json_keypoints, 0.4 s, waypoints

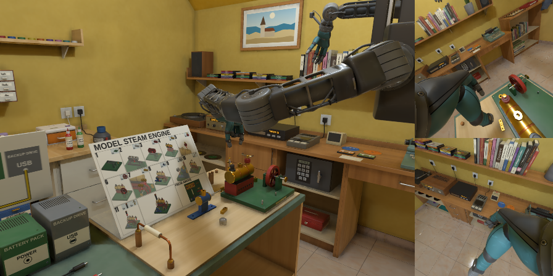R 492 -417 559, 36 33 -87, 4 -94 -34, 96, tips 15 -12 123, 21 106 124, 4 106 125, -13 107 122. L 541 165 204, -16 3 -99, 12 99 1, 30, tips 15 -16 124, 15 -78 125, 6 -43 74, -10 -40 66. Base. Camera -122 1103 503, 64 -73 -24, -75 -66 1
{"right": {"points": [449.5, -456.5, 664.0, 490.2, -362.2, 579.1, 494.7, -471.1, 539.5], "thumb": [15.0, -11.9, 123.1], "index": [21.1, 105.6, 124.2], "middle": [3.9, 106.2, 125.3], "ring": [-12.5, 106.7, 121.6]}, "left": {"points": [560.5, 161.6, 322.1, 544.2, 189.9, 204.0, 538.4, 140.5, 203.5], "thumb": [14.6, -15.8, 124.3], "index": [14.6, -78.1, 125.0], "middle": [6.0, -43.1, 74.4], "ring": [-9.9, -40.1, 66.1]}, "base": [0.0, 0.0, 0.000]}

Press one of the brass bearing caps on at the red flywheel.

{"right": {"points": [449.3, -456.7, 664.0, 490.1, -362.3, 579.2, 494.6, -471.1, 539.5]}, "left": {"points": [570.0, 164.9, 183.1, 555.8, 194.9, 65.1, 544.0, 146.2, 64.8], "thumb": [14.4, -15.5, 124.3], "index": [14.6, -78.2, 125.0], "middle": [6.0, -43.1, 74.1], "ring": [-9.9, -40.5, 65.4]}, "base": [-0.1, 0.0, 0.000]}
